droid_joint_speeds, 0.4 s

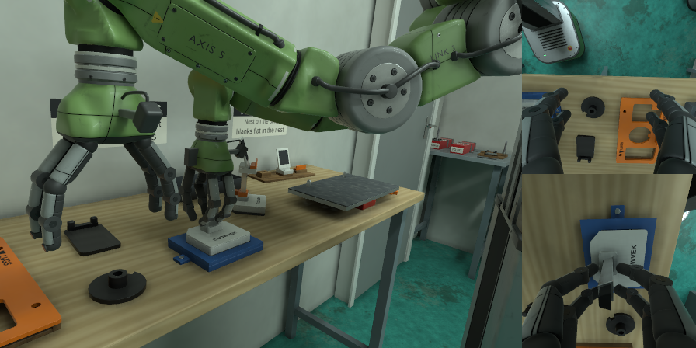R joints -47 22 18 63 135 125 18, 433 176 71, 3 1 -100, -97 25 -3, 24, tips 19 -22 146, 18 18 146, -18 15 146, -18 -14 146. L joints 39 -25 76 63 118 149 -25, 373 440 161, 0 1 -100, 25 97 0, 118, tips 19 67 147, 18 -67 147, -18 -67 147, -18 67 146. Torso joints 830. Base. Camera 53 697 318, 44 -86 -24, -88 -47 7

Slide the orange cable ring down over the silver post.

[0.00, -0.02, 0.09, 0.03, -0.10, 0.15, -0.10, 0.78, 0.000, 0.008, 0.001, 0.000, 0.000, 0.000, 0.000, 0.000, 0.000, 0.000, 0.000, 0.000, 0.00, 0.00, 0.00, 0.00, 0.00, 0.00, 0.00, 0.06, 0.000, 0.000, 0.000, 0.000, 0.000, 0.000, 0.000, 0.000, 0.000, 0.000, 0.000, 0.000, 0.000, 0.000, 0.000, 0.000]
